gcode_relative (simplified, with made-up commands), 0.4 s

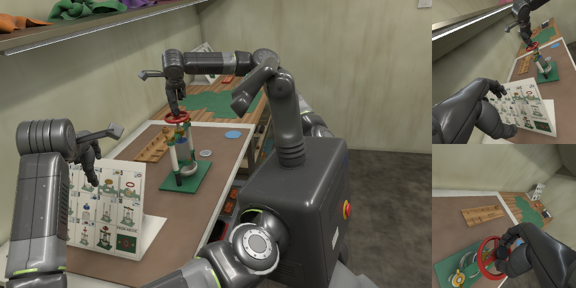R 595 -233 321, -1 0 -100, 72 -70 -1, 29, tips 14 24 124, 23 68 125, 6 67 125, -10 41 58, -22 41 52. L 442 238 383, 22 -20 -96, -71 64 -30, 66, tips 15 -6 124, 24 -87 125, 7 -88 125, -10 -41 66, -21 -39 60. Base. Camera -140 557 736, 51 -71 -48, -84 -53 -10

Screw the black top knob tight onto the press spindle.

T1 G91 G1 X-1.1 Y-1.2 Z0.0 A0.3 B-0.2 C45.5 S35.3
T1 M100 (thumb) 0.5 -3.3 0.3
T1 M100 (index) 0.1 3.8 0.0
T1 M100 (middle) 0.0 3.0 0.0
T2 G91 G1 X-1.1 Y-1.6 Z0.8 A0.0 B0.0 C0.0 S66.3
